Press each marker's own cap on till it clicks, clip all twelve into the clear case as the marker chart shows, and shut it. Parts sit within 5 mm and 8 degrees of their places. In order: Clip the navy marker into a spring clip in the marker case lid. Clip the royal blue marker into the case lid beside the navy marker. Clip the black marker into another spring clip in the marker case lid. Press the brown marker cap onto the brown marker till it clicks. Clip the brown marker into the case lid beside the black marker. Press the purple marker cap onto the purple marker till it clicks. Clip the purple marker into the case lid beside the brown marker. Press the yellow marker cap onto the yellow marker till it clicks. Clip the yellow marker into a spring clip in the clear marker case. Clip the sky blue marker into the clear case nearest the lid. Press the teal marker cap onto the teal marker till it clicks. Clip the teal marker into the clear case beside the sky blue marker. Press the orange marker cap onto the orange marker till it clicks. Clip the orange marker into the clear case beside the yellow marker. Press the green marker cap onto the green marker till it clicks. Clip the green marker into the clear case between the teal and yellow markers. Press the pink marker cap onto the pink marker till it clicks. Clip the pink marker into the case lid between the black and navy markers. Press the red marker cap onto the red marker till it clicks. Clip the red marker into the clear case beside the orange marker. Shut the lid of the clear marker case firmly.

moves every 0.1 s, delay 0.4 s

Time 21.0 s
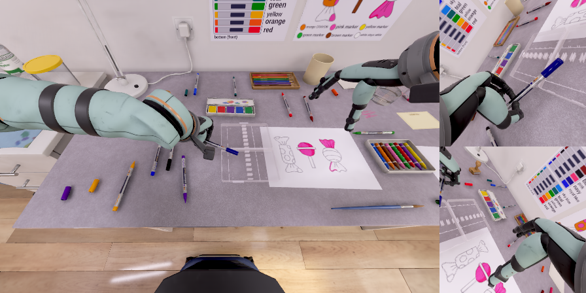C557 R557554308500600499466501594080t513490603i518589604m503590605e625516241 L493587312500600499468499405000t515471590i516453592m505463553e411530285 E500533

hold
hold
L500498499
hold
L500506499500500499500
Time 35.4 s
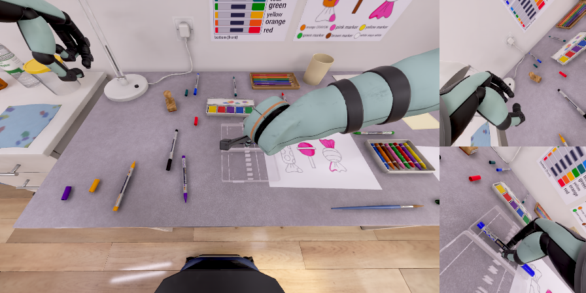C557 R520590313503600500503500600000t513530605i514549605m505537558e587515282 L445535309500600499506499400007t515475590i515447591m505463562e382509250 E500533

Rt500502499i500497499
Rt501500500i500499500
Rt500499500i500501500
Rt500498500i500502500
Rt500497500i500503500
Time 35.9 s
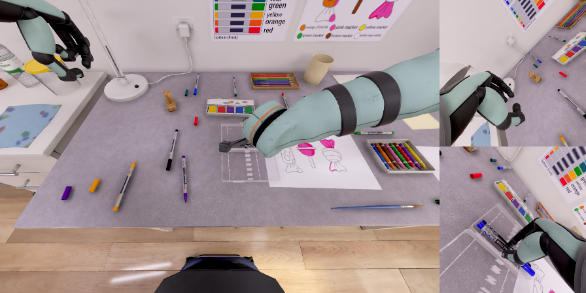C557 R520591313503600500503500600000t513530605i514549605m505537558e586516282 L445535309500600500506500400007t515475590i515447591m505463562e382509251 E500533

Rt500497500i500503500
Rt500497500
Rt500497500
hold
Rt500499500
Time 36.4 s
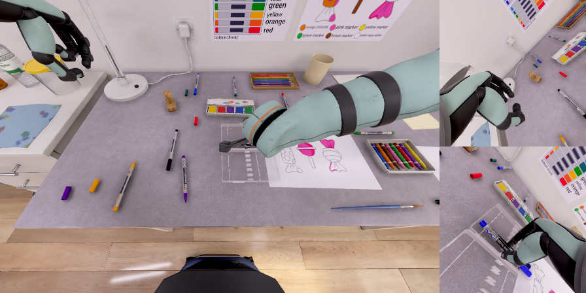C557 R520591313503600500503500600003t513528605i513551606m505537558e586516282 L445535309500600500506499400007t515475590i515447591m505463562e382509251 E500533

R501497498
R501494497
R501494494m500500501
R502496490m500500502
R502499491
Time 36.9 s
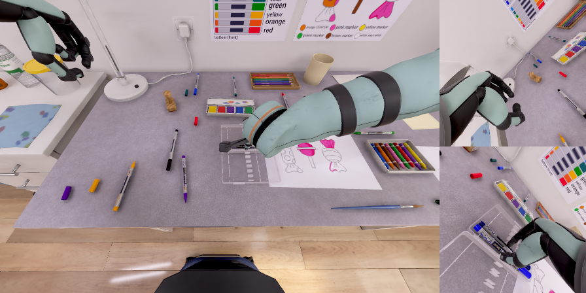C557 R520591313503600500503500600007t513525605i513553606m505537558e586516282 L445535309500600500506499400007t515475590i515447591m505463562e382509251 E500533

R501502495i499500500m500500502
R500504498m500500502
R500504499
R501503499
R501502499
